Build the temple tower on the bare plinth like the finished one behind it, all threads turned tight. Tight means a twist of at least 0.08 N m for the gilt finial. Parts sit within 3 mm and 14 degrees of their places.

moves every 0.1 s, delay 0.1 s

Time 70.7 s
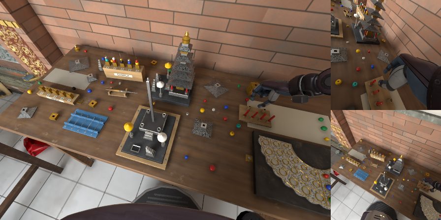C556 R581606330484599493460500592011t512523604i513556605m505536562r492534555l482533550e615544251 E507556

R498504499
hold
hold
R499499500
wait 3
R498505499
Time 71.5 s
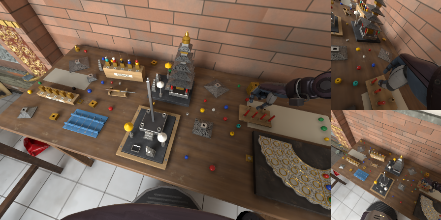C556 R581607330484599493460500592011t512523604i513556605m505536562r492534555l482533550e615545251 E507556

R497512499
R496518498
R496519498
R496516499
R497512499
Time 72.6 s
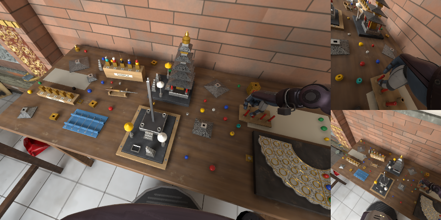C556 R580616330484599493460500592007t512526604i513553605m505536562r492534555l482533550e615547254 E507556

Rt500504500i500496500
Rt500504500i500496500
Rt500504500i500496500
Rt500504500i500496500
Rt500504500i500495500
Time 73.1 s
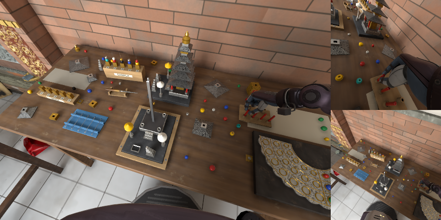C556 R580616330484599493460500592000t512530604i513549605m505536562r492534555l482533550e615547254 E507556

Rt500501499i500498499
Rt501502499i501497499m500500499r500500499l500500499
Rt501503499m500500498r500500498l500500498
Rt501505499i501497499
Rm500500498r500500498
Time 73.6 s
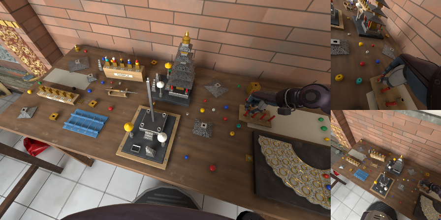C556 R580616330484599493460500592000t513531604i514548606m505536561r492534554l482533548e615547254 E507556

hold
hold
R499492500
R498484500
R496477500500498500500
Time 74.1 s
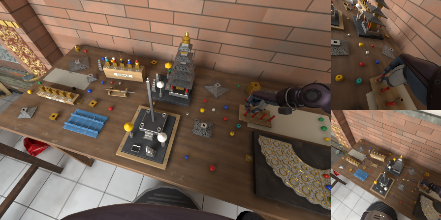C556 R580615330484599493460500592000t513532604i514548605m505536560r492534553l482533548e615547253 E507556

R492475499500496500500
R481477500500491500500
R467481501500487500500
R452486503499483501500
R443490504499482501500
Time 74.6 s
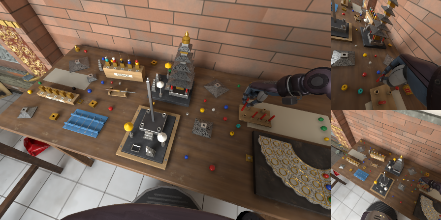C556 R568604330486598490445500584000t513532604i514548605m505536560r492534553l482533548e613544257 E507556

R440493503499482501500
R438493502500482501500e481490538
R439493501500482501500
R439493501500483500500
R439495501500484500500
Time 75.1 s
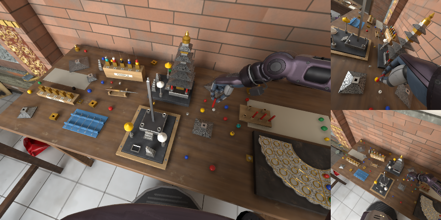C556 R541600331488598486424500565000t513532604i514548605m505536560r492534553l482533548e606540272 E507556

R440495501500484501500e469497538
R440495500500484501500e465496537
R439495499500484501500
R438496498500484500500
R439496498501484500500
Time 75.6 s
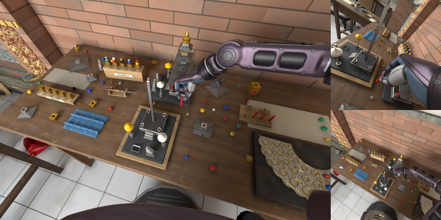C556 R512598331492598482409500542000t513532604i514548605m505536560r492534553l482533548e590538291 E507556

R441497498501484500500e455504528
R444500498501484501500e455505524
R456506498501486500500e462510518
R470512498501488500500e473516512
R485516498501492500500e484515507
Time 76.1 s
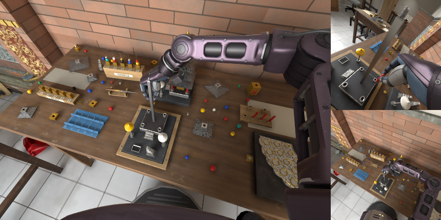C556 R485600331498598482401500514000t513532604i514548605m505536560r492534553l482533548e566543306 E507556

R494517499
R499512499
hold
hold
hold
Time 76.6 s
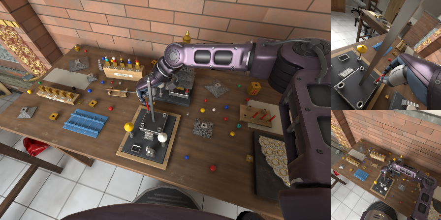C556 R484605331498598482401500511000t513532604i514548605m505536560r492534553l482533548e564546306 E507556

hold
R500500499501500501500
R500501500501500503500
R500502500500500503500
R501502500500500503500
hold
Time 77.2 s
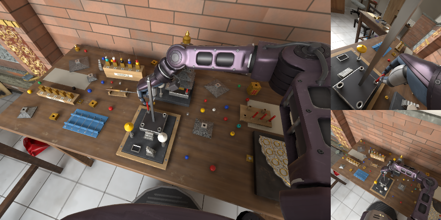C556 R484605331494598483401496511000t513532604i514548605m505536560r492534553l482533548e566548306 E507556

R499501499
R498503499
R499505499
R499504499
hold
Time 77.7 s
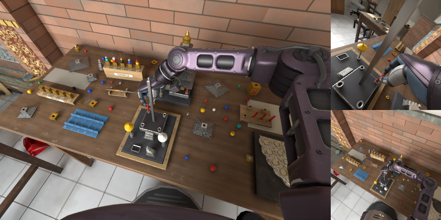C556 R484607331494598483401496511000t513532604i514548605m505536560r492534553l482533548e566549306 E507556

R499500499
hold
hold
R499502499
R499504499
R499506500
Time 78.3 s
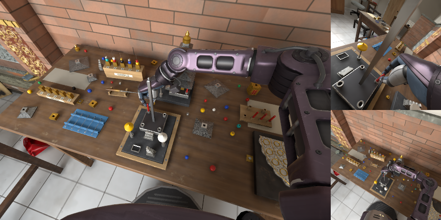C556 R484608331494598483401495511000t513532604i514548605m505536560r492534553l482533548e566550306 E507556

R499506500
R499504499
Rt501502499i500497499
Rt500501500i500499500
Rt500499500i500501500
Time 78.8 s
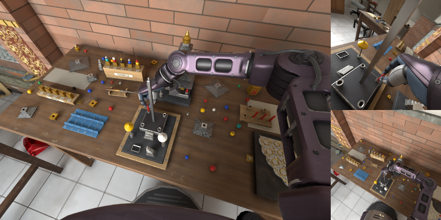C556 R484609331494598483401495511000t513532604i514548605m505536560r492534553l482533548e566551306 E507556

Rt500497500i500503500
Rt500495500i500505500
Rt500492500i499508500m500500501r500500501l500500501
Ri499506500m500500502r500500502
Rt500496500i499503500
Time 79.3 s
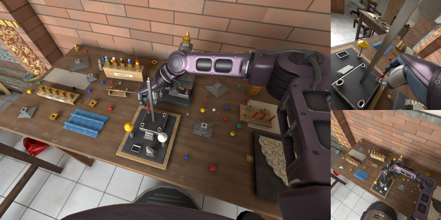C556 R484609331494598483401496511009t513524605i513555606m505536561r492534553l482533549e566551306 E507556

Rm500500502r500500502l501500501
hold
R499498499
R500492501
R501485502
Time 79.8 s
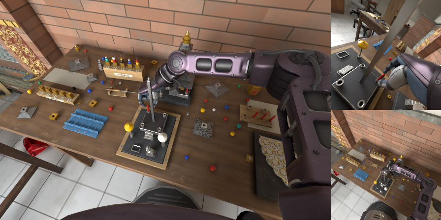C556 R484609331494598483401496511011t513523605i513556606m505536562r492534555l482533550e566551306 E507556

R503479503500502500500
R507477503500503500500e509484496
R519480503499506500500e517483493
R532485502499509500500
R545491501499511500500
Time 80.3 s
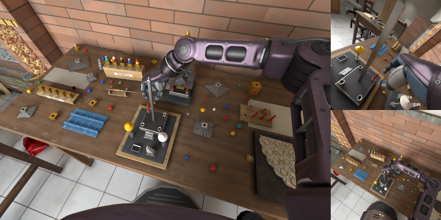C556 R490600333492598483402495517011t513523605i513556606m505536562r492534555l482533550e570545304 E507556

R553496500499512499500
R556498500499512499500e543497472
R555499499499511499500e539498471
R555499498499511499500e536497469
R556499498499511499500e534498467
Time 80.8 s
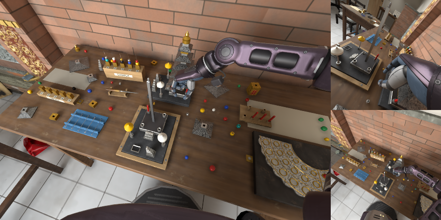C556 R516598333490598483407496537011t513523605i513556606m505536562r492534555l482533550e589543292 E507556

R556500498499511499500
R555500498499512499500
R555501497500512499500
R555501496500512498500e523501465
R556501496500512498500e520502466
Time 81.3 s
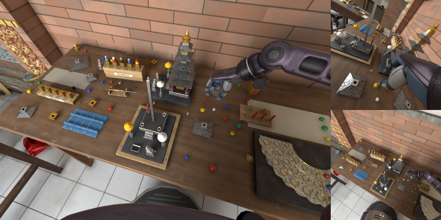C556 R544598332487598485416497555011t513523605i513556606m505536562r492534555l482533550e605543275 E507556

R554501496500512498500e517502467
R555501495500513499500e515505468
R555501495500513499500e513504468
R554503495500514498500e510503472
R551506495500514498500
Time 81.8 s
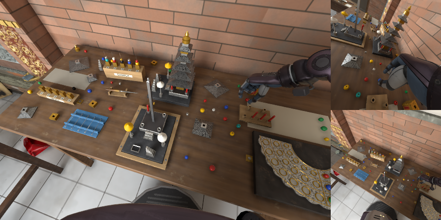C556 R572599330486598488430499572011t513523605i513556606m505536562r492534555l482533550e613546259 E507556

R541508495500512498500
R530512496500510499500
R515515497500507499500
R505515498500504499500
R500510498
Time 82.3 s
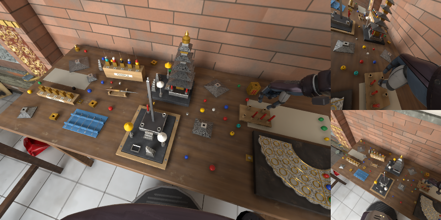C556 R588605328486598490444500583011t513523605i513556606m505536562r492534555l482533550e615548250 E507556

hold
R498500499500500500500
R498499500
hold
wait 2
R498506499
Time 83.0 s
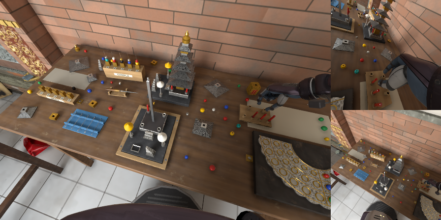C556 R588606328486599491445500583011t513523605i513556606m505536562r492534555l482533550e616548250 E507556

R497512499
R496518498
R496519498
R497517498500501500500
R497512498
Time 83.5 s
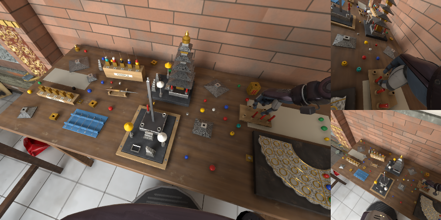C556 R587614328486598490445500583011t513523605i513556606m505536562r492534555l482533550e615550251 E507556

R498506499
hold
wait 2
Rt500505500i500494500
hold
Rt500505500i501494500
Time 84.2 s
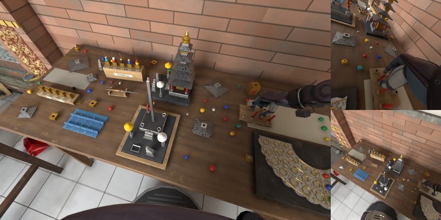C556 R587616327486598490445500584008t513525605i513554606m505536562r492534555l482533550e615551252 E507556

Rt500505500i501494500
Rt500504500i501494500
Rt500505500i501494500
Rt500502500
Rt500503499i500495498m500500499r500500499
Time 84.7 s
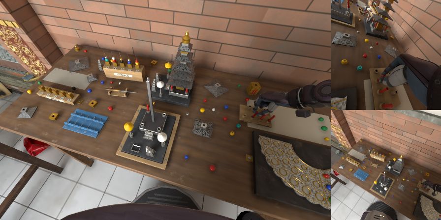C556 R587616327485598490445500584000t513530605i514547606m505536562r492534555l482533550e615551252 E507556

R499500499i500496498m500500498r500500498l500500499
hold
Rm500500498l500500498
hold
hold
R499493500
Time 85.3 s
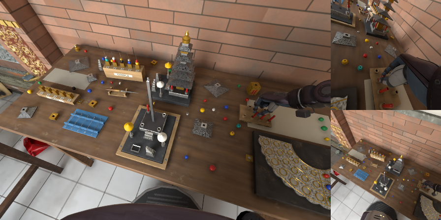C556 R587616327486598490445500584000t513530605i514546606m505536560r492534553l482533548e615551251 E507556

R499485500
R498478500
R494477499500499500500
R484478500
R472481500500498499500e498491504
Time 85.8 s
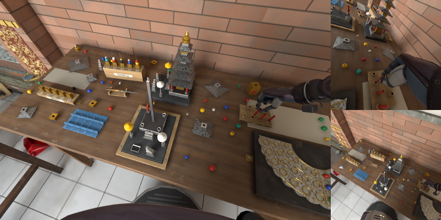C556 R586608327486599491445500583000t513530605i514546606m505536560r492534553l482533548e616549250 E507556

R459486501499497499500e497490510
R449489501499496500500e495489517
R444492501499496500500e494492520
R443493500500497500500e491492525
R443494500500497501500
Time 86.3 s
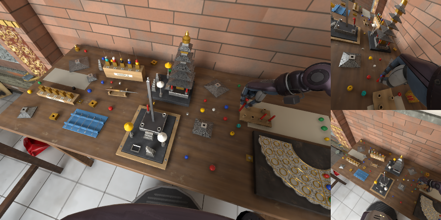C556 R567602328487599489441501581000t513530605i514546606m505536560r492534553l482533548e614545256 E507556

R443494500500496501500
R443494500500496501500
R443494499500497501500
R443495498499497501500e476487536
R442495498500497501500e474488536
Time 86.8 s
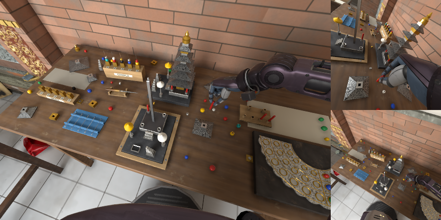C556 R539600328487598488436501577000t513530605i514546606m505536560r492534553l482533548e607541271 E507556

R442495498500497500500e469490537
R443496497500497500500e468495535
R447499497e467496532
R450501497501498501500
R462506498
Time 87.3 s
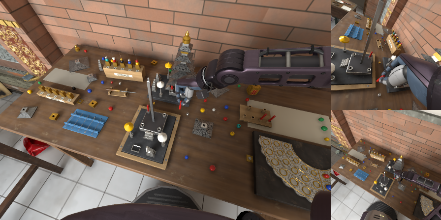C556 R511598327488598487432502574000t513530605i514546606m505536560r492534553l482533548e591536290 E507556

R474511498501499500500
R487516498501500500500
R495516499
R499511499
hold
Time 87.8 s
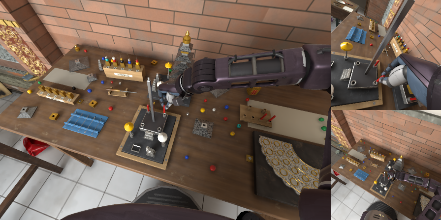C556 R499604326487598488431500573000t513530605i514546606m505536560r492534553l482533548e583542297 E507556

hold
hold
hold
R499502500501500499500
R499504500501500498500
R498506499
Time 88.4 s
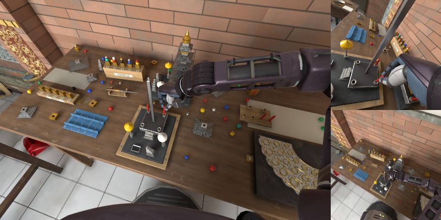C556 R499605326488599489431500573000t513530605i514546606m505536560r492534553l482533548e583542297 E507556

R499506499
R499504499
hold
hold
hold
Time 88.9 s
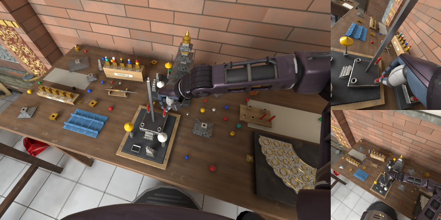C556 R499607326489599489432501573000t513530605i514546606m505536560r492534553l482533548e582543298 E507556

hold
R499502499
R499504499
R499505499
R499505500
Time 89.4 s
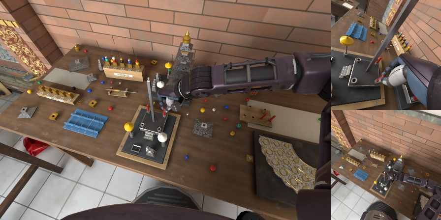C556 R499608326489599489432501573000t513530605i514546606m505536560r492534553l482533548e582544298 E507556

hold
Ri500498499r500500499
Rt500501500i500499500
Rt500499500i500501500r500500501
Rt500496500i500503500r500500501
Rt500495500i499505500
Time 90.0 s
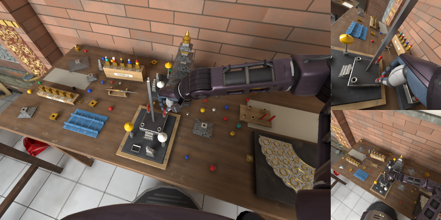C556 R499609326489599489432501573000t513529605i513547606m505536560r492534553l482533548e582545298 E507556

R499500499t500492500i499509500m500500501r500500501l500500501
Rt500496500m500500502
Rr500500501l500500502
Rr500500501
Rm500500501
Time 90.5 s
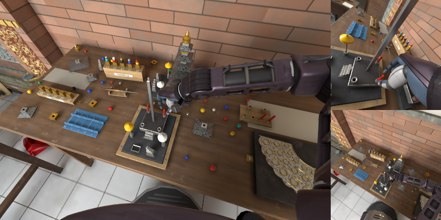C556 R499609326489599489432501573011t513522605i513556606m505536562r492534555l482533549e582545298 E507556

R499499500
R500492500
R501484501
R505478501501500499500e504480495
R511477502502501498500
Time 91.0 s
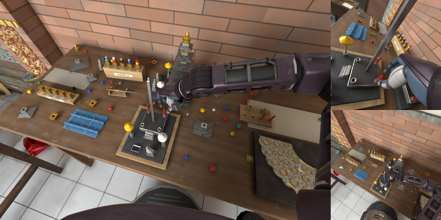C556 R500607327489599489432501573012t513522605i513556606m505536562r492534555l482533550e583543297 E507556

R523481501504501496500
R536487499504502495500
R548493498505502494500
R555497497505502493500e534493466
R557500496505502493500
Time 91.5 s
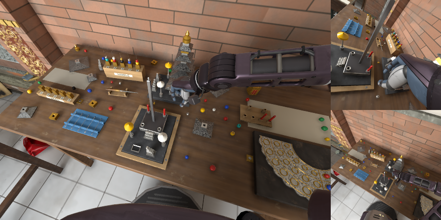C556 R514599327495600495433500575011t513522605i513556606m505536562r492534555l482533550e592536289 E507556

R557500495505503493500
R556501496505503493500
R556501495505503493500
R556502495505503492500e523507458
R557502495506504492500e521507455
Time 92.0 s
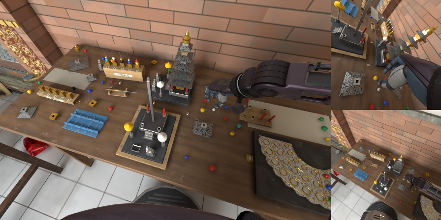C556 R543599326506600504437501578011t513522605i513556606m505536562r492534555l482533550e608537269 E507556

R556502495506504492500e519513454
R556503495506504493500e515519455
R557503494505504492500
R555504495506503492500
R549507496505503492500
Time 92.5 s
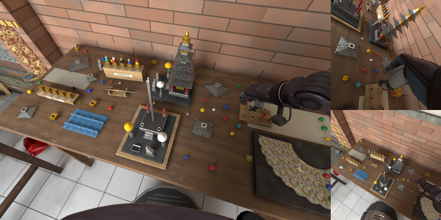C556 R572600324519597513442500582011t513522605i513556606m505536562r492534555l482533550e616544247 E507556

R541511497504503493500
R527514500503502495500
R514515502
R505510502501500499500
hold
